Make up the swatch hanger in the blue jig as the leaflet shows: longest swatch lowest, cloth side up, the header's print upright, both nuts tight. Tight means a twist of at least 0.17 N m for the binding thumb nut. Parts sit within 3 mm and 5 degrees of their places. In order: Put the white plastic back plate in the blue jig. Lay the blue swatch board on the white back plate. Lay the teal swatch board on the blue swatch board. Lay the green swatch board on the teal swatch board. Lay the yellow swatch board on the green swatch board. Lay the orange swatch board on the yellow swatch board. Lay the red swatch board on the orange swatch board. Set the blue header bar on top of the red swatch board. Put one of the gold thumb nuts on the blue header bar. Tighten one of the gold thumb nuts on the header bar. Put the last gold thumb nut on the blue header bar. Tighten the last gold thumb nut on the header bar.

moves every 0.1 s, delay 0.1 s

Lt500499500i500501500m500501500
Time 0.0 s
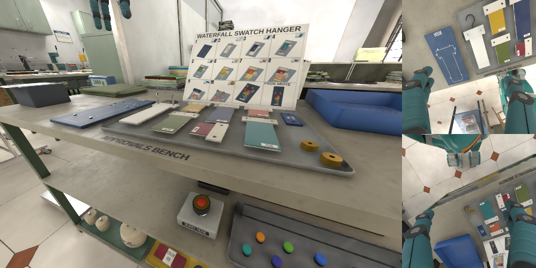C527 R527468271499600500425499566126t500425646i512574647m488574647e595428241 L448473348500600500576500435126t500575645i512426647m488426647e390439307

R506500495e506494491 L506501500500499500500t500495500i500505500m500505500
R514500486e514489480 L515502500500496500500e510503511
R524500475e523494471 L527504501500493500500t500495500i500505500m500505500e516505518
R533500467e530502464 L537505502500491500500t500496500i500504500m500504500e523501522
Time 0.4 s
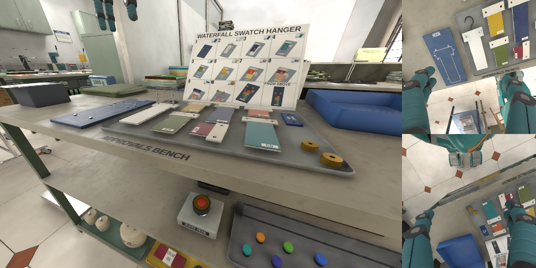C527 R531468267500600501425499566126t500425646i512574647m488574647e598426237 L452473348500600500578500438123t500570646i512431647m488431647e391439310

R538500463e533505456 L543506502500490500500t500496500i500505500m500505500
R539501461e531509453 L546507501500489500500
R539500460e529511448 L546508501500488500500t500501500i500501500m500501500
R539500461e523510445 L546507501500489500500t500495502i500504501m500504501
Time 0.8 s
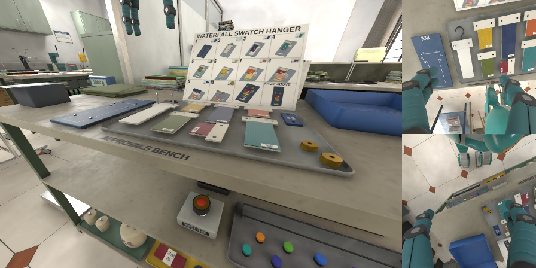C527 R548468251499600501425499566126t500425646i512574647m488574647e611428219 L471476349500600500587500451113t500566646i512436647m488436647e403438319

R539500461e519509438 L544506502500489499500t500499500i500500499m500500499
R539500461 L540506501500490499500t500495501i500504501m500504501
R538500461 L532506501500492500500t500502499i500499500m500499500
R536500463 L522503501500495500500t500501499i500498500m500498500
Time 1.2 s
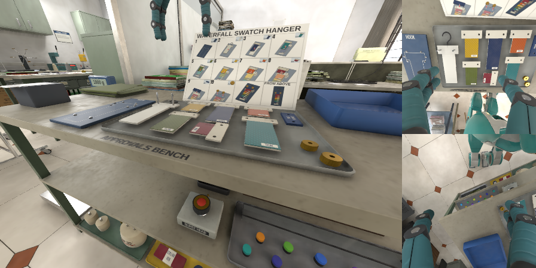C527 R565467234499600502425498566126t500425646i512574647m488574647e620433192 L489479349500600499594500465108t500564647i512438647m488438647e418436327

R529500470499500499500 L512502501
R520500479498500499500 L504501500501499499500
R512500489
L500500500500500500500
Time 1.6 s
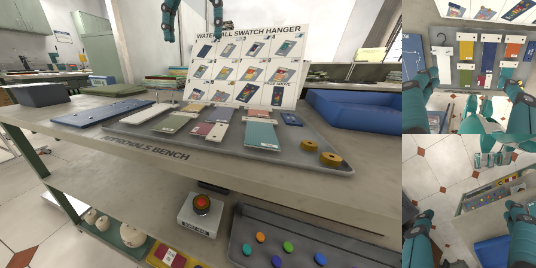C527 R576467223499600501425499566126t500425646i512574647m488574647e619436167 L494480350500600500595500468112t500565646i512436647m488436647e423435329

R501500500
hold
Lt500499500
L496505500t500490500i500508500m500508500e495497497
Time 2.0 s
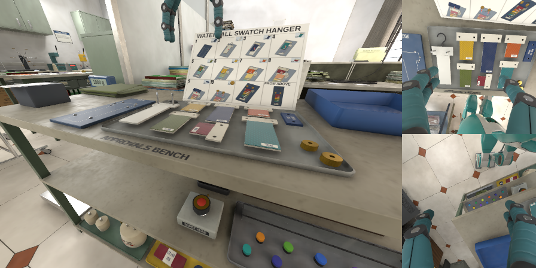C527 R577467222500600500425500566126t500425646i512574647m488574647e619436165 L494480350500600500595500468112t500565646i512436647m488436647e423435329

L490514501t500487500i500511500m500511500e489497495
L484524502i500511500m500511500e483503495
L479533502t500494500i500511500m500511500
L476539502t500497500i500511500m500511500
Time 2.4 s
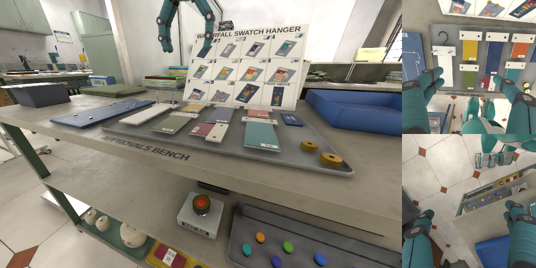C527 R577468222500600500425500566126t500425646i512574647m488574647e619436165 L490486350500600500595500468091t500554646i512445647m488445647e419435328

L474541503t500497500i500511500m500511500
L473541503t500494500i500511500m500511500
L472540503t500492500i500505500m500505500
L471536502t500491500i500505500m500505500
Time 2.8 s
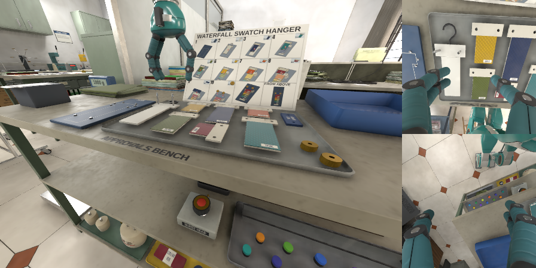C527 R577468222500600500425500566126t500425646i512574647m488574647e619436165 L477505351500600500595500468072t500549646i512459647m488459647e410439324

L470531502t500491500
L475523502t500501500i500504500m500504500e482507490
L481515502t500491499i500511499m500511499e487508493
L490508502t500496499i500503499m500503499
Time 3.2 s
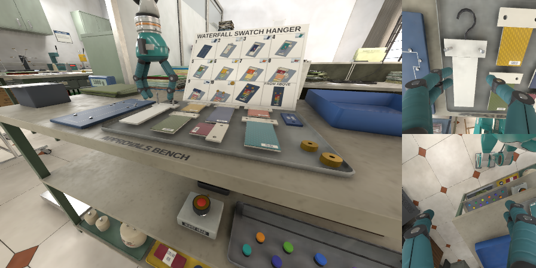C527 R577468222500600500425500566126t500425646i512574647m488574647e619436165 L466517352500600500595500468062t500541646i512462647m488462647e402441320

L496503501t500487499i500507499m500507499
Lt500501500i500495500m500495500
hold
hold
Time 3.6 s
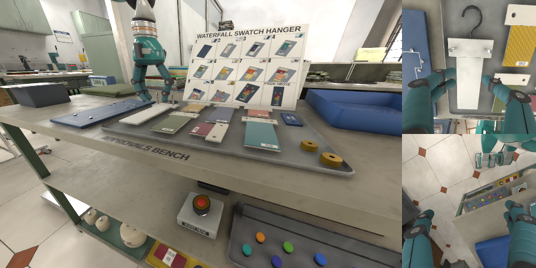C527 R577468222500600500425500566126t500425646i512574647m488574647e619436165 L464519352500600500595500468050t500534645i512467646m488467646e400443319

Lt500500501i500501500m500501500
L502504504t500490500i500510500m500510500
L503507508t500488500i500512500m500512500
R500500500 L503508507t500495500i500504500m500504500
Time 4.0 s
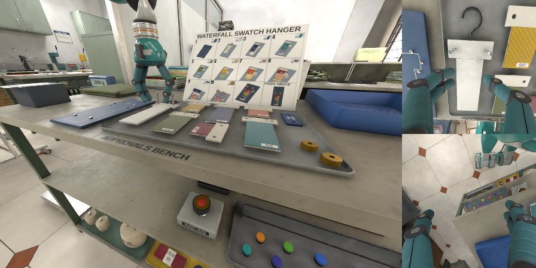C527 R577468222500600500425500566126t500425646i512574647m488574647e619436165 L464520353500600500595500468047t500533646i512469646m488469646e400442319

L502507504t500493498i500505499m500505499
L501507501t500497500i500503500m500503500
L500506500t500493498i500505499m500505499
L500504500t500486496i500511497m500511497
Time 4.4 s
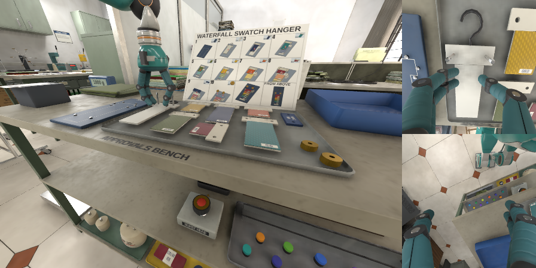C527 R577468222500600500425500566126t500425646i512574647m488574647e619436165 L465523355500600500595500468033t500525645i512475646m488475646e403442321

Lt500499500i500501500m500501500
Lt500493499i500506499m500506499
Lt500507503i500496502m500496502
hold
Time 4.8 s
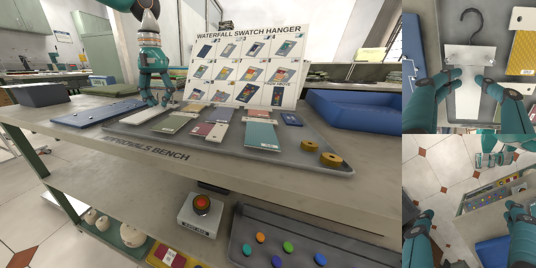C527 R577468222500600500425500566126t500425646i512574647m488574647e619436165 L465524355500600500595500468020t500518643i512480645m488480645e403442321

hold
L500501500
hold
L500501500
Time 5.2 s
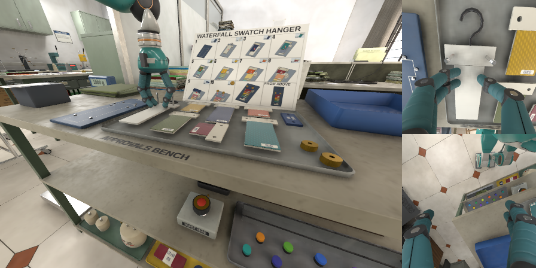C527 R577468222500600500425500566126t500425646i512574647m488574647e619436165 L465524355500600500595500468029t500523645i512477646m488477646e403442321

L503501500
L506501500
L507502500
L507501501
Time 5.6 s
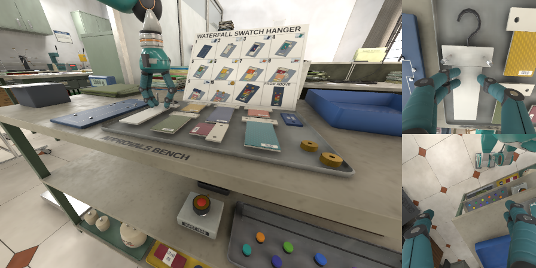C527 R577468222500600500425500566126t500425646i512574647m488574647e619436165 L466524355500600500595500468030t500524645i512477646m488477646e404442321

hold
Li500501500
Lm500501500
hold
L500500500t500505500i500496500m500496500
L500495500t500513500i500486500m500486500
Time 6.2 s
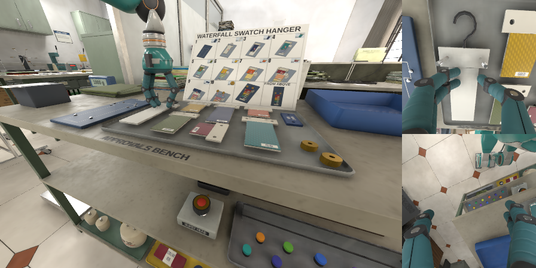C527 R577468222500600500425500566126t500425646i512574647m488574647e619436165 L468524355500600500595500468030t500524645i512477646m488477646e405441322

L500489500t500514500i500484500m500484500
L500487500t500510500i500489500m500489500
L499489500i500496500m500496500
hold
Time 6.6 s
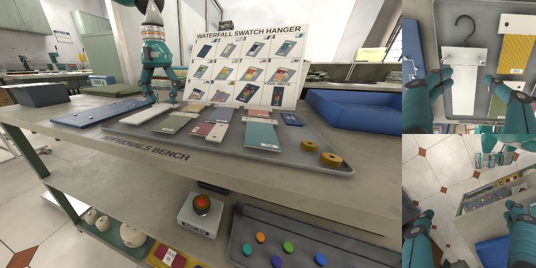C527 R577468222500600500425500566126t500425646i512574647m488574647e619436165 L468520355500600500595500468056t500537646i512463646m488463647e404441322

L500498500
hold
hold
L492503495t500499500
L485507490500501500500i500501500m500501500
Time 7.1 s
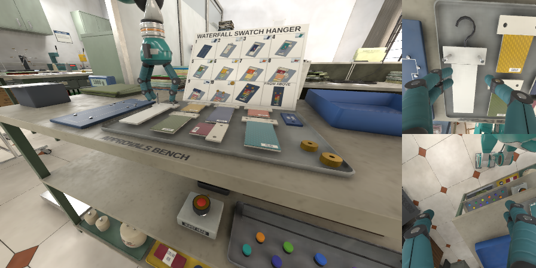C527 R577468222500600500425500566126t500425646i512574647m488574647e619436165 L467519355500600500595500468058t500538646i512463646m488463647e404441321

L488511492
L495514497
L499512500i500501500
L500508500
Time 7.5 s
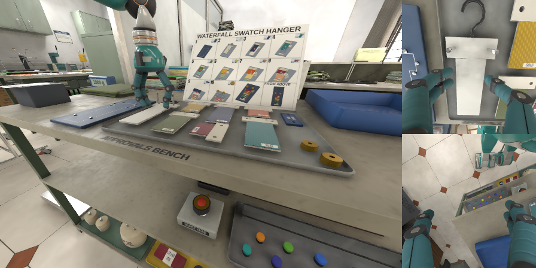C527 R577468222500600500425500566126t500425646i512574647m488574647e619436165 L463524352500600500594500467057t500537646i512463647m488463647e400443319

hold
L500501500
Li500504500m500504500
Li500505500m500505500
Li500505500m500505500
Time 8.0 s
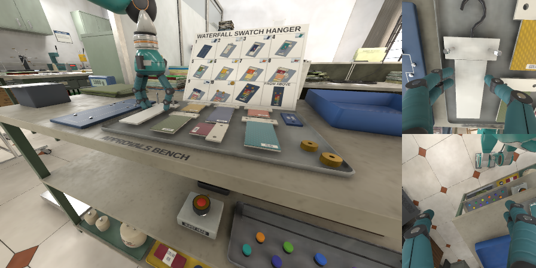C527 R577468222500600500425500566126t500425646i512574647m488574647e619436165 L463525352500600500594500467056t500537646i512464647m488464647e401443319

Li500505500m500505500
Li500501500m500505500
Lt500499500m500501500
Lt500493499i500504499m500503499
hold
Lm500504499
Lt500494499i500504499
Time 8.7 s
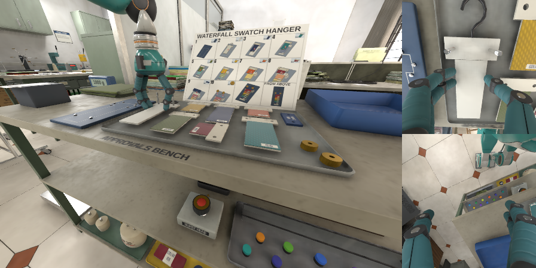C527 R577468222500600500425500566126t500425646i512574647m488574647e619436165 L463525352500600500594500467051t500536645i512469646m488469647e401443319

Li500504500m500504500
Li500504500
Lt500496500i500504500m500504500
Lt500496500i500505500m500505500
Lt500495499i500505499m500505499
Lt500494499i500506499m500506499
Lt500493499i500507499m500507499
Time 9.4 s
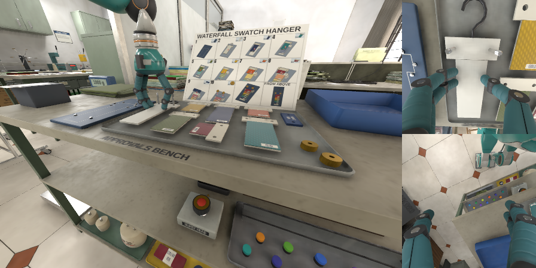C527 R577468222500600500425500566126t500425646i512574647m488574647e619436165 L463525352500600500594500467041t500530645i512472646m488473646e401443319

Lt500493499
Lt500492499i500507499m500507499
Lt500491498
Lt500490498i500508498m500508498
Lt500489497i500509498m500509498
hold
Lt500487497i500510498m500510498
L500501500
L500493500t500486496i500512497m500511497
L498482500
L490472503500501499500
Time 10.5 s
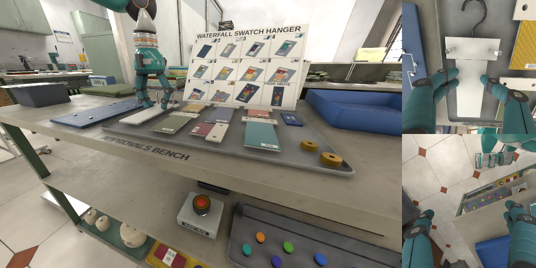C527 R577468222500600500425500566126t500425646i512574647m488574647e619436165 L463524352500600500595500467039t500529645i512474646m488474646e400443319

L481468505
L473475508500502500500
L469484509e483505485
L474493507500502500500e488502488
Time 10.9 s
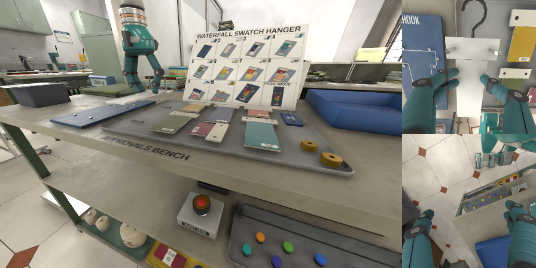C527 R577468222500600500425500566126t500425646i512574647m488574647e619436165 L458513354501600500594499466039t500529645i512474646m488474646e393446314

L482499505
L491501503
L498500501500500501500
hold
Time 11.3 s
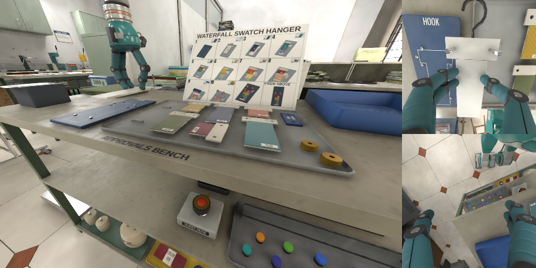C527 R577468222500600500425500566126t500425646i512574647m488574647e619436165 L447510356501600500593499464039t500529645i512474646m488474646e389447310

hold
L491504500
L480509500
L469514500
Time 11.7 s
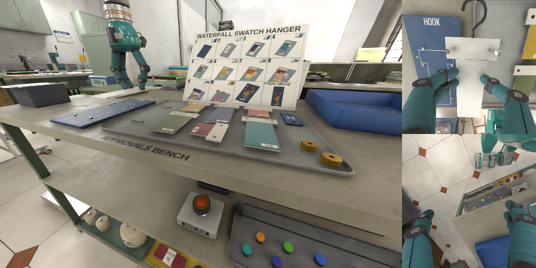C527 R577468222500600500425500566126t500425646i512574647m488574647e619436165 L446511356500600500593500464039t500529645i512474646m488474646e389447309

L462517500
L460517501
L464515500500500501500
L473512500
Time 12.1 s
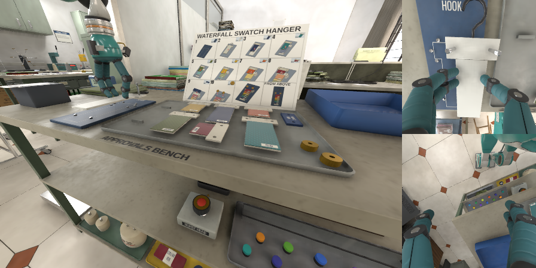C527 R577468222500600500425500566126t500425646i512574647m488574647e619436165 L431518356500600500593500464039t500529645i512474646m488474646e382450301

L483508500
L492503501
hold
L500500500
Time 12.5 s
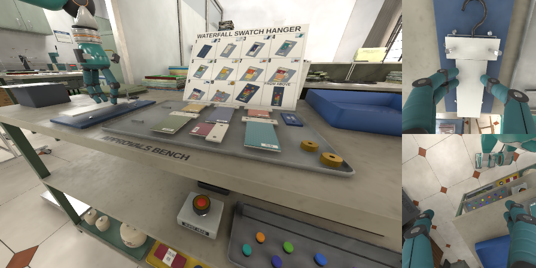C527 R577468222500600500425500566126t500425646i512574647m488574647e619436165 L423522356499600500593501464039t500529645i512474646m488474646e379452297

hold
L500500500
L501503501
L502506503500499500500
L502506503e503496504
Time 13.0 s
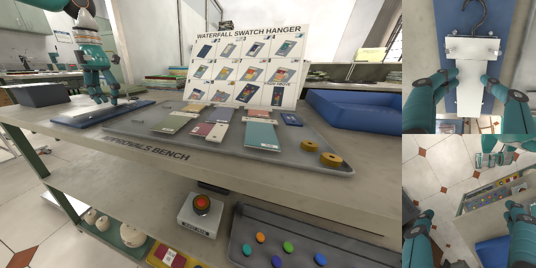C527 R577468222500600500425500566126t500425646i512574647m488574647e619436165 L423523356499600500593501464039t500529645i512474646m488474646e379452297

L501505502
L500505500
L500504500
L500502500
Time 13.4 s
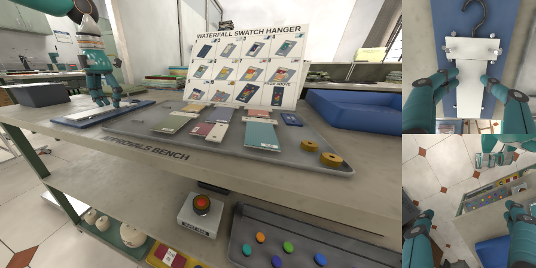C527 R577468222500600500425500566126t500425646i512574647m488574647e619436165 L423525357499600500594501465039t500529645i512474646m488474646e380451299

L500501500
hold
hold
L500500500
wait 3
Li500511497
Lt500492498i500505498m500505498
Lt500500499i500498500m500497500
Lt500504500i500494500m500494500
Lt500505501i500493501m500493501
Lm500495500
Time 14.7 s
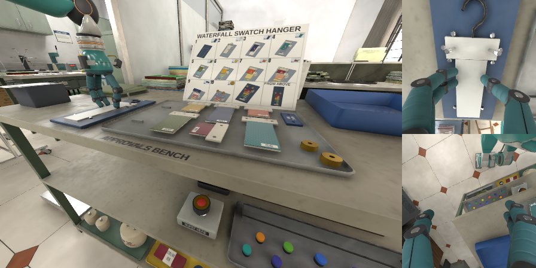C527 R577468222500600500425500566126t500425646i512574647m488574647e619436165 L423525357499600500594501465043t500531645i512471646m488471646e380451299

Li500498500
hold
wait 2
L500488500t500508500i500493500m500493500
L502476500t500513499i500490500m500491500
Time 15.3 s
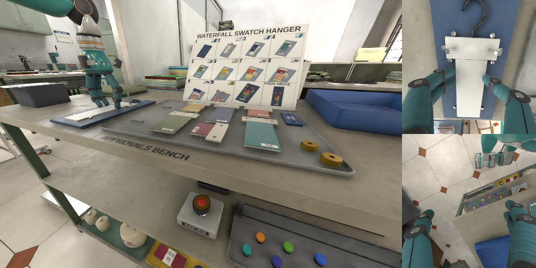C527 R577468222500600500425500566126t500425646i512574647m488574647e619436165 L423525357499600500594501465049t500534646i512468647m488467646e380451299

L512469498500500499500t500509499
L525469497t500504500m500495500
L541480497
L551493497
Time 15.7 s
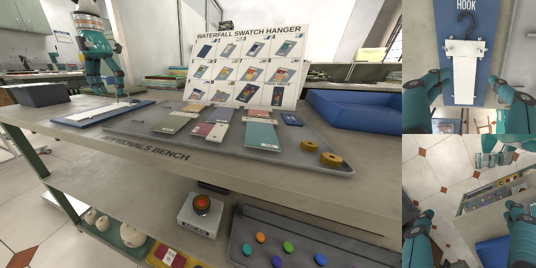C527 R577468222500600500425500566126t500425646i512574647m488574647e619436165 L427515357500600500594500465068t500544645i512459647m488460646e381450299

L556500496t500499500
L555501496500499500500
L556500495
L556500495
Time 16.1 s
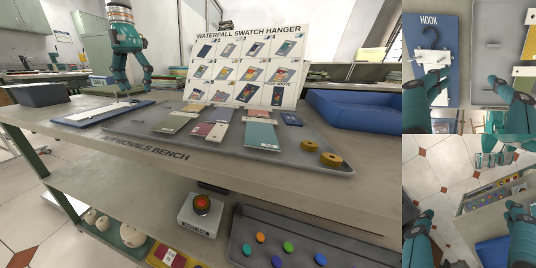C527 R577468222500600500425500566126t500425646i512574647m488574647e619436165 L449512356500600500594500465068t500543646i512458646m488458646e391446312

L555500496500499500500
L556500496
L555501496
L556503496e549489519
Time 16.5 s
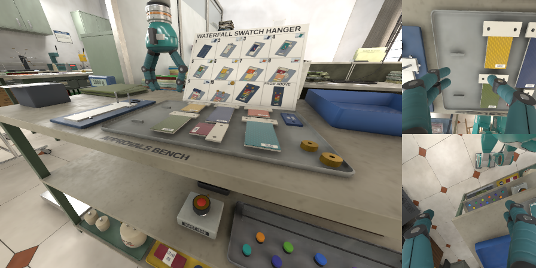C527 R577468222500600500425500566126t500425646i512574647m488574647e619436165 L473511354499600500594501466068t500543645i512458646m488458646e409439324

L555506496500499499500e548494516
L555509496e552497514
L552511496
L546512496
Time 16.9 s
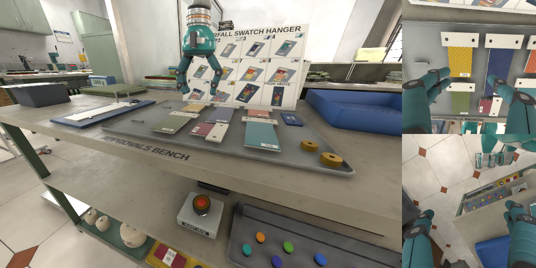C527 R577468222500600500425500566126t500425646i512574647m488574647e619436165 L500514353500600500595500467068t500543645i512458646m488458646e432436332

L536511497
L523507498500499499500
L511504499
L503501500500500500500
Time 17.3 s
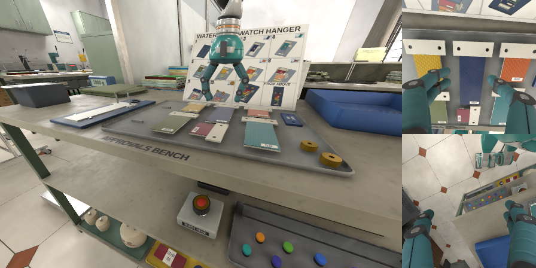C527 R577468222500600500425500566126t500425646i512574647m488574647e619436165 L515518352500600500595500467068t500543645i512458646m488458646e448436334

hold
hold
L500509501t500499500i500501500m500501500
L501517501
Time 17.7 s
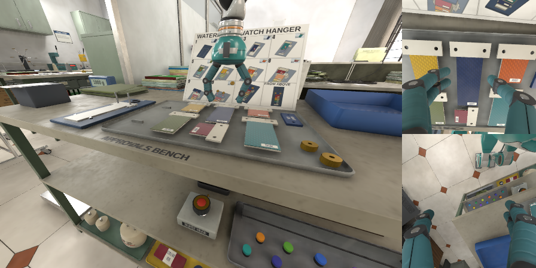C527 R577468222500600500425500566126t500425646i512574647m488574647e619436165 L517519352500600500595500468068t500543645i512458646m488458646e449436334

L501518501
L500514501
L499510501
L500506500
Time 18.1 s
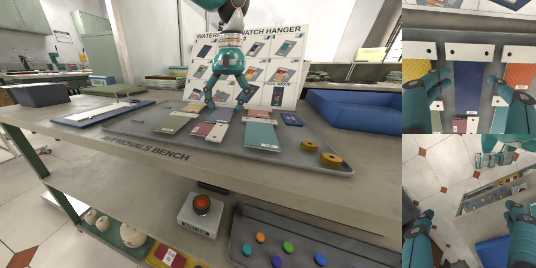C527 R577468222500600500425500566126t500425646i512574647m488574647e619436165 L517525352500600500595500468067t500542645i512459647m488459646e451438334

L501503500
hold
hold
Lt500496500i500504500m500504500
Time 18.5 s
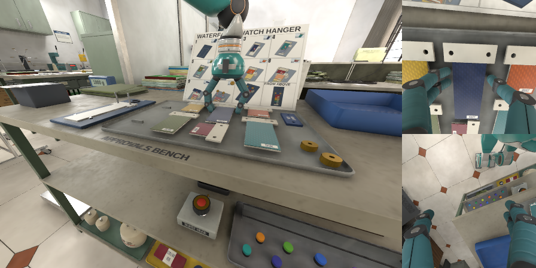C527 R577468222500600500425500566126t500425646i512574647m488574647e619436165 L517527352500600500595500468067t500542645i512459646m488459646e451439335

Lt500495500i500505500m500505500
Lt500495500i500505500m500505500
Lt500495500i500505500m500505500
Lt500495500i500505500m500505500
Lt500499500i500505500m500505500
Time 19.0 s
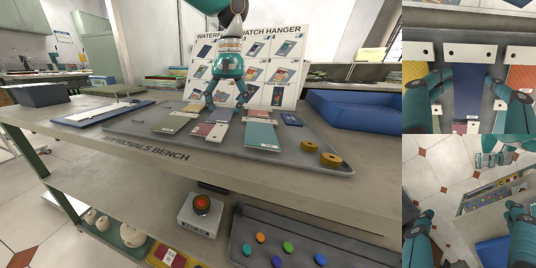C527 R577468222500600500425500566126t500425646i512574647m488574647e619436165 L517527352500600500595500468056t500537646i512464647m488464646e451439335

Lt500496500i500503500m500502500
Lt500489498i500507499m500507499
Lt500482496i500511498m500511498
Lt500482496i500512498m500512498
Lt500482496i500514497m500514497
